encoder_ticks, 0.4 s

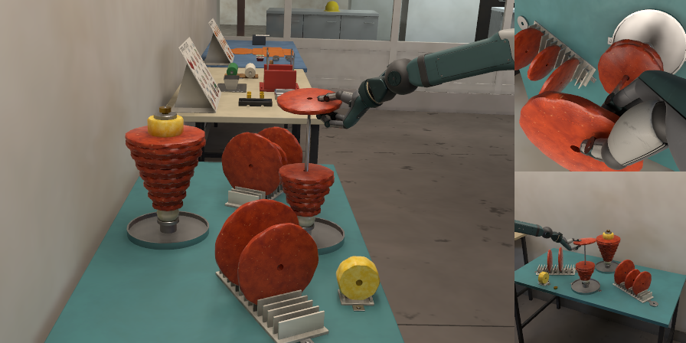R joints -37 27 83 13 172, 667 440 363, 74 67 7, 14 -4 -99, 7, tips 16 36 124, 23 57 125, 5 58 125. Torso joints 474. Base. Camera -720 856 665, 93 -17 -31, -18 -98 2
1630,2354,2988,2195,3999,7,16,36,124,23,57,125,5,58,125,474,0,0,2048

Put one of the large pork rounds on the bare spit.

1631,2362,2967,2248,3998,0,22,67,110,20,35,115,5,48,120,474,0,0,2048
